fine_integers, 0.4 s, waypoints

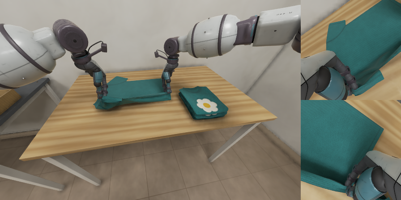R 747 -216 861, -67 1 -75, 75 -1 -67, 0, tips 23 55 151, 32 71 155, 6 64 151. L 684 155 929, -47 0 -88, -88 0 47, 0, tips 17 -60 149, 33 -62 153, 5 -68 155. Base. Head -10 42. Camera 257 -14 1247, 73 -13 -67, -17 -98 0
74740,-21600,86058,-18088,-17836,6844,0,2314,5463,15072,3200,7078,15479,627,6421,15150,68373,15455,92948,19466,-19526,-4864,0,1657,-5974,14891,3332,-6185,15338,491,-6795,15540,0,0,0,-1742,7330

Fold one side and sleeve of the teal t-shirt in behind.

74796,-21616,85996,-18078,-17804,6926,0,2521,7882,13952,2913,4820,14494,632,5962,14921,68597,15396,92737,19421,-19492,-4936,0,2466,-8101,13863,2874,-4528,14519,650,-5517,14869,-6,3,-1,-1745,7331
